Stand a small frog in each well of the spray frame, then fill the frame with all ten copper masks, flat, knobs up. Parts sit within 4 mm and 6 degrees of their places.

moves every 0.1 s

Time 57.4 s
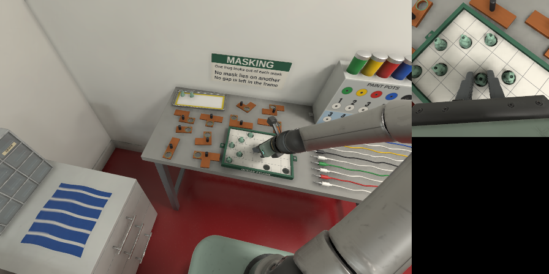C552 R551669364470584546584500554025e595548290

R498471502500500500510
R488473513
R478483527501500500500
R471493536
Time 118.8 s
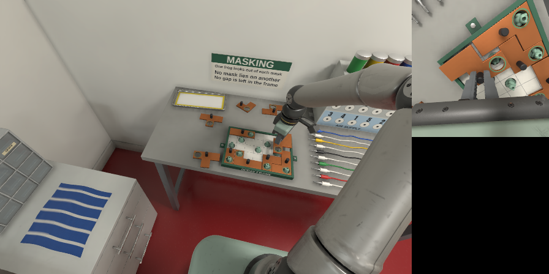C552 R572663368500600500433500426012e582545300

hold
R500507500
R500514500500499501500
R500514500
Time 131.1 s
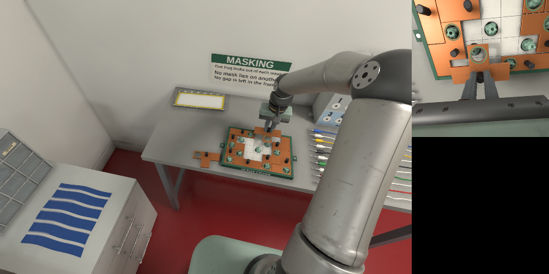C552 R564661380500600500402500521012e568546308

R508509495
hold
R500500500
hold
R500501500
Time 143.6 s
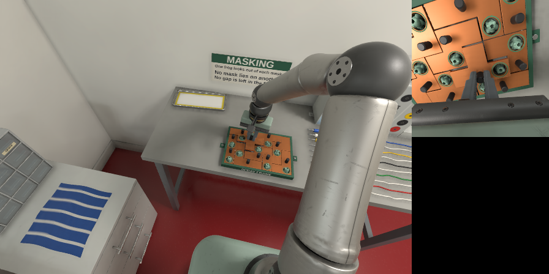C552 R546667374500600500407500538012e558545310

R500506500
R500504500500500500513
hold
hold
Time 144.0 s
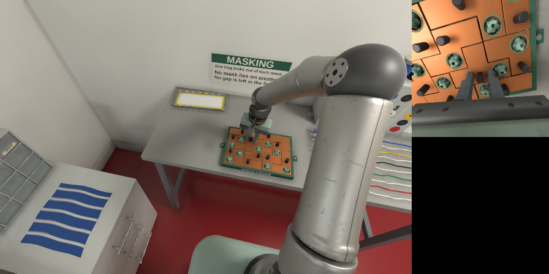C552 R546669374500600500407500538025e558546312

hold
R499498500
R499487500
R500474500500500500525
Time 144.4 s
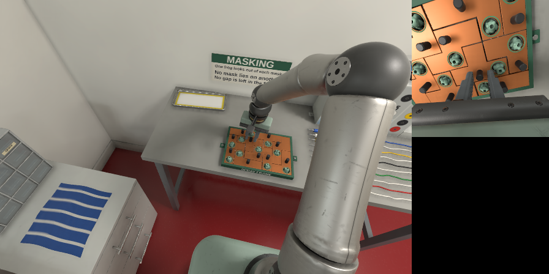C552 R545665374500600500407500538025e558545310

R499462499
R496456498
R493453495
R490453493e495480475
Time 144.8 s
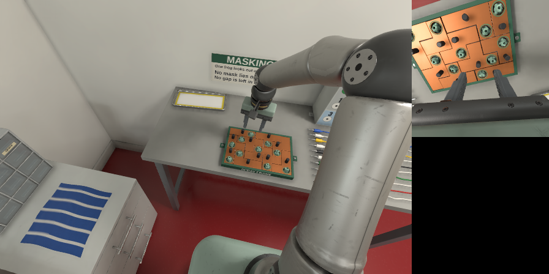C552 R543645373500600500407500538050e556536301

R487455492e494482475
R486458492e492484477
R488466492
R492475494
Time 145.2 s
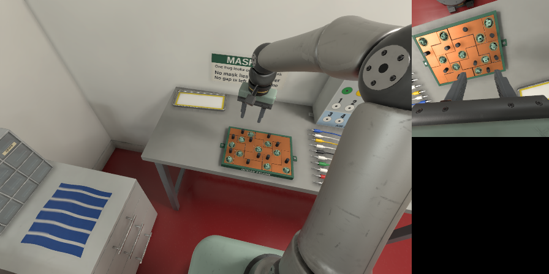C552 R538629369500600500407500538050e553529291

R496487497
R498496500
hold
hold
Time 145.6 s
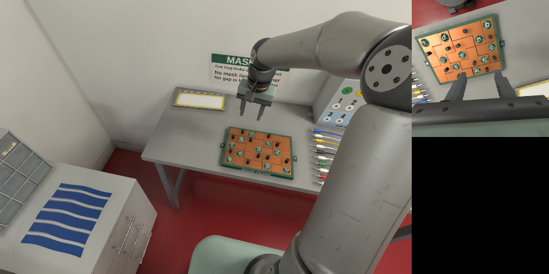C552 R537627369500600500407500538050e552528289

hold
hold
hold
hold
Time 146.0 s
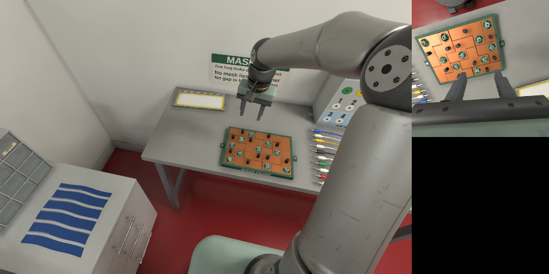C552 R537627369500600500407500538050e552528289

hold
hold
hold
hold
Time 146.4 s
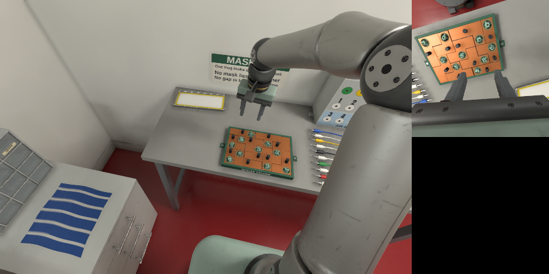C552 R537627369500600500407500538050e552528289

done
